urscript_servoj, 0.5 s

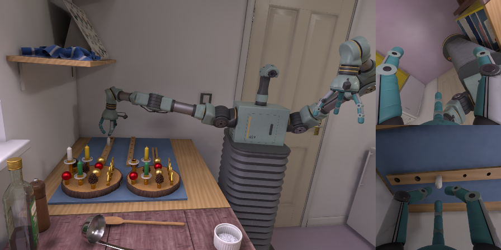R joints 148 78 49 33 42 100 58, -41 -874 114, -2 -12 -99, 91 -41 4, 29, tips 0 -23 146, 20 12 146, -19 11 146. L joints 142 29 -104 81 -100 139 -89, 421 165 417, 0 0 -100, 0 -100 0, 142, tips 0 82 147, 71 -41 147, -71 -41 147. Torso joints 343. Base. Camera 1285 -412 568, -96 1 -27, -1 100 8
servoj([2.5793, 1.3607, 0.8625, 0.5779, 0.7387, 1.7371, 1.0187]) # right
rq_move(202) # right
set_thumb([0.000, -0.023, 0.146]) # right
set_index([0.020, 0.012, 0.146]) # right
set_middle([-0.019, 0.011, 0.146]) # right
servoj([2.4765, 0.4985, -1.8082, 1.4213, -1.7466, 2.4336, -1.5491]) # left
rq_move(0) # left
set_thumb([0.000, 0.082, 0.147]) # left
set_index([0.071, -0.041, 0.147]) # left
set_middle([-0.071, -0.041, 0.147]) # left
set_torso([0.343])
set_base([0.000, 0.000, 0.0000])

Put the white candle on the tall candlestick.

servoj([2.5657, 1.3627, 0.8899, 0.5866, 0.7383, 1.7177, 1.0226]) # right
rq_move(203) # right
set_thumb([0.000, -0.022, 0.146]) # right
set_middle([-0.019, 0.012, 0.146]) # right
servoj([2.4772, 0.4980, -1.8070, 1.4228, -1.7461, 2.4338, -1.5471]) # left
set_base([0.000, 0.000, -0.0003])
